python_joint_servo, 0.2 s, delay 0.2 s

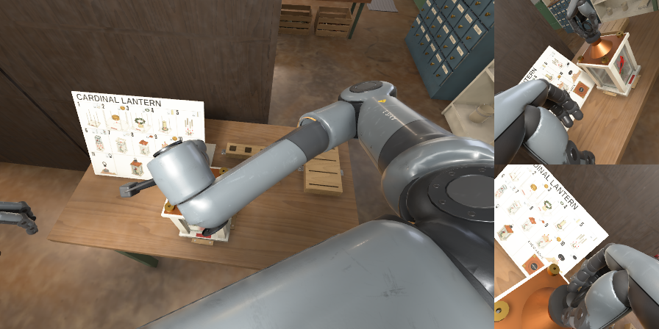R joints 56 42 -80 137 25 -108 112, 413 -13 1127, 2 0 -100, 97 -22 2, 20, tips 17 26 124, 25 63 125, 6 63 125, -14 43 56. L joints 93 124 -121 120 -46 45 104, 385 330 1167, -1 0 -100, -50 87 1, 45, tips 17 -16 123, 26 -77 125, 6 -77 125, -13 -40 66. Torso joints 852. Base. Head -23 57. Camera 115 -26 1593, 50 -21 -84, -39 -92 0
right.servo_j([0.976, 0.733, -1.398, 2.398, 0.435, -1.882, 1.950])
right.gripper.move(0.020)
right.move_thumb(0.017, 0.026, 0.124)
right.move_index(0.025, 0.063, 0.125)
right.move_middle(0.006, 0.063, 0.125)
right.move_ring(-0.014, 0.043, 0.056)
left.servo_j([1.617, 2.160, -2.104, 2.096, -0.809, 0.793, 1.816])
left.gripper.move(0.045)
left.move_thumb(0.017, -0.016, 0.123)
left.move_index(0.026, -0.077, 0.125)
left.move_middle(0.006, -0.077, 0.125)
left.move_ring(-0.013, -0.040, 0.066)
torso.move(0.852)
base.move(0.000, 0.000, 0.000)
head.move(-0.401, 1.001)

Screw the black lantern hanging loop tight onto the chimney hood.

right.servo_j([0.999, 1.011, -1.422, 2.494, 0.429, -1.349, 1.457])
right.gripper.move(0.044)
right.move_thumb(0.017, 0.015, 0.123)
right.move_index(0.026, 0.078, 0.125)
right.move_middle(0.006, 0.075, 0.125)
right.move_ring(-0.014, 0.042, 0.061)
left.servo_j([1.617, 2.161, -2.103, 2.097, -0.810, 0.794, 1.817])
left.move_index(0.027, -0.077, 0.125)
